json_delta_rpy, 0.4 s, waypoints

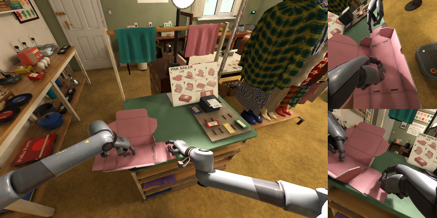R 449 -84 817, 8 37 -92, 97 17 15, 0, tips 35 77 95, 30 110 121, 6 40 65, -13 38 60. L 456 184 834, -15 29 -95, -41 85 33, 0, tips 35 -77 94, 29 -110 120, 6 -40 65, -13 -38 60. Base. Head -6 43. Camera 129 -8 1455, 73 -7 -68, -10 -100 0

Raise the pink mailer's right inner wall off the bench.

{"right": {"position": {"x": -2.0, "y": -6.8, "z": -21.3}, "rotation": {"roll": -0.4, "pitch": -1.0, "yaw": -2.3}, "thumb": {"thumb_x": 0.0, "thumb_y": 0.1, "thumb_z": -0.1}, "index": {"index_x": -0.2, "index_y": 0.6, "index_z": -0.4}, "middle": {"middle_x": 0.0, "middle_y": -0.4, "middle_z": 0.0}, "ring": {"ring_x": 0.2, "ring_y": 0.1, "ring_z": 0.0}}, "left": {"position": {"x": -1.5, "y": 1.9, "z": -11.8}, "rotation": {"roll": 2.4, "pitch": 1.4, "yaw": 0.1}, "thumb": {"thumb_x": 0.2, "thumb_y": 0.0, "thumb_z": 0.0}, "index": {"index_x": 0.9, "index_y": -4.4, "index_z": -1.6}, "middle": {"middle_x": 0.0, "middle_y": 0.4, "middle_z": 0.0}, "ring": {"ring_x": 0.2, "ring_y": -0.1, "ring_z": 0.0}}, "base": {"forward": -0.1, "left": 0.0, "turn_left": 0.0}, "head": {"pan": 0.1, "tilt": 0.0}}
